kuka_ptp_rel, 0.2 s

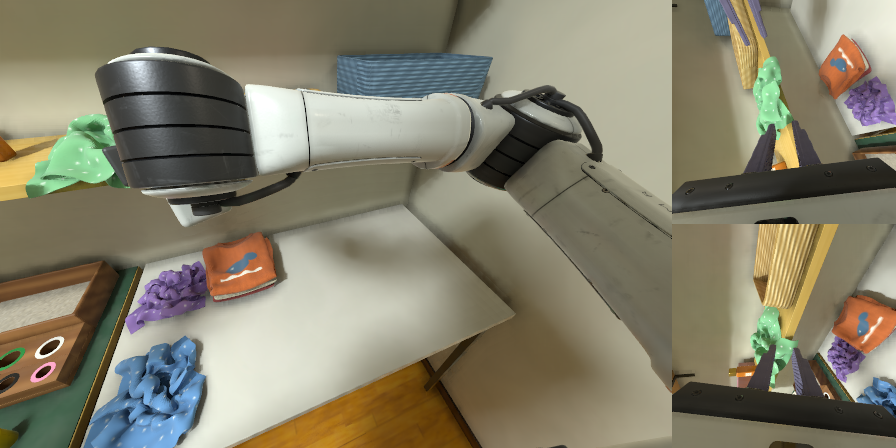R joints 101 6 -78 110 -140 79 167, 497 156 1237, 80 47 -38, -33 -19 -93, 30. L joints 102 105 -76 124 -76 45 -91, 475 373 1237, 86 -35 -38, -35 14 -93, 30. Torso joints 398. Base. Head -12 40. Camera 153 -18 1377, 75 -16 -64, -21 -98 0

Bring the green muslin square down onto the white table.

R: PTP_REL {A1 -4.73, A2 1.32, A3 0.52, A4 3.79, A5 -4.83, A6 0.60, A7 -0.71}
L: PTP_REL {A1 0.69, A2 3.04, A3 -4.78, A4 -0.41, A5 7.03, A6 -3.89, A7 -11.11}
